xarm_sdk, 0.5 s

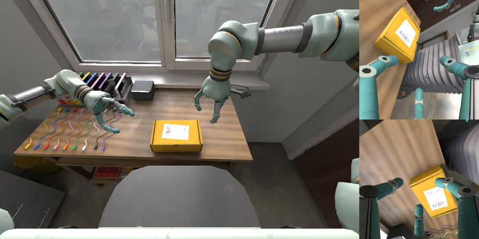R 454 -117 179, 0 0 -100, -54 84 0, 69, tips 0 -43 147, 37 21 146, -37 22 147. L 434 213 160, -35 -83 -44, -17 -40 90, 89, tips 0 53 146, 46 -26 147, -46 -26 147. Base. Head 0 49. Camera 104 1 537, 65 0 -76, 0 -100 0
right.set_servo_cartesian([453.5, -117.1, 179.1, -180.0, 0.1, -147.4])
right.set_gripper_position(415)
right.move_thumb(0.0, -43.0, 146.7)
right.move_index(36.9, 21.3, 146.5)
right.move_middle(-36.7, 21.6, 146.8)
left.set_servo_cartesian([433.5, 213.4, 160.3, 115.8, 0.0, -22.7])
left.set_gripper_position(535)
left.move_thumb(0.0, 52.7, 146.5)
left.move_index(45.7, -26.3, 146.6)
left.move_middle(-45.6, -26.4, 146.6)
base.move(0.0, 0.0, 0.0)
head.move(0.0, 48.9)

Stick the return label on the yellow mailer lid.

finish()
